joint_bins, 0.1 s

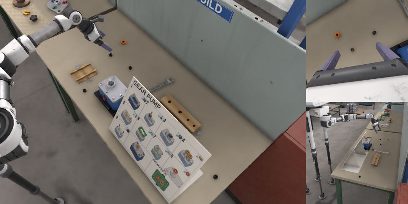R joints -80 86 82 77 84 64 21, 815 371 142, 55 -16 -82, -26 -96 1, 110. Torso joints 669. Base. Camera 372 -506 998, 38 42 -82, 77 -63 3

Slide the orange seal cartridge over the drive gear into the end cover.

130 127 130 126 136 117 115 255 128 128 128 128
